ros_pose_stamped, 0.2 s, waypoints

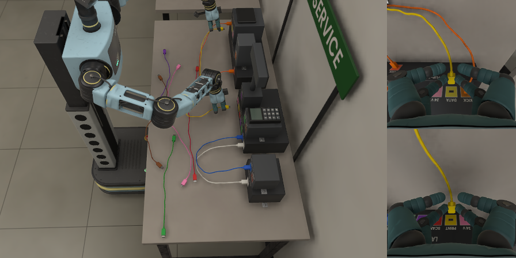R 575 -92 42, 26 0 -97, 0 100 0, 17, tips 19 -17 109, 19 17 109, -19 14 130, -19 -13 130. L 574 356 134, 26 0 -97, 0 100 0, 17, tips 19 17 109, 19 -16 109, -19 -13 130, -19 14 129. Base. Camera 415 -981 1270, 2 53 -85, 100 -3 1
right_pose: {position: {x: 0.5752, y: -0.0923, z: 0.0420}, orientation: {x: 0.000, y: 0.991, z: -0.001, w: 0.132}}
right_gripper: {position: 0.0174}
right_thumb: {thumb_x: 0.0186, thumb_y: -0.0166, thumb_z: 0.1092}
right_index: {index_x: 0.0186, index_y: 0.0170, index_z: 0.1091}
right_middle: {middle_x: -0.0186, middle_y: 0.0139, middle_z: 0.1297}
right_ring: {ring_x: -0.0186, ring_y: -0.0132, ring_z: 0.1298}
left_pose: {position: {x: 0.5740, y: 0.3556, z: 0.1344}, orientation: {x: 0.001, y: 0.992, z: -0.002, w: 0.129}}
left_gripper: {position: 0.0168}
left_thumb: {thumb_x: 0.0186, thumb_y: 0.0166, thumb_z: 0.1093}
left_index: {index_x: 0.0186, index_y: -0.0164, index_z: 0.1093}
left_middle: {middle_x: -0.0186, middle_y: -0.0135, middle_z: 0.1296}
left_ring: {ring_x: -0.0186, ring_y: 0.0136, ring_z: 0.1294}
base: {forward: 0.0000, left: 0.0000, turn_left: 0.000}

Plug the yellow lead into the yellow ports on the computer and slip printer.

right_pose: {position: {x: 0.6034, y: -0.0953, z: 0.0418}, orientation: {x: 0.005, y: 0.992, z: -0.001, w: 0.129}}
right_gripper: {position: 0.0177}
right_thumb: {thumb_x: 0.0186, thumb_y: -0.0168, thumb_z: 0.1093}
right_index: {index_x: 0.0186, index_y: 0.0169, index_z: 0.1092}
right_middle: {middle_x: -0.0186, middle_y: 0.0000, middle_z: 0.1238}
right_ring: {ring_x: -0.0186, ring_y: 0.0005, ring_z: 0.1239}
left_pose: {position: {x: 0.6037, y: 0.3546, z: 0.1348}, orientation: {x: 0.001, y: 0.992, z: -0.002, w: 0.129}}
left_gripper: {position: 0.0177}
left_index: {index_x: 0.0186, index_y: -0.0164, index_z: 0.1094}
left_middle: {middle_x: -0.0186, middle_y: 0.0002, middle_z: 0.1237}
left_ring: {ring_x: -0.0186, ring_y: 0.0000, ring_z: 0.1236}
base: {forward: 0.0002, left: -0.0003, turn_left: 0.000}
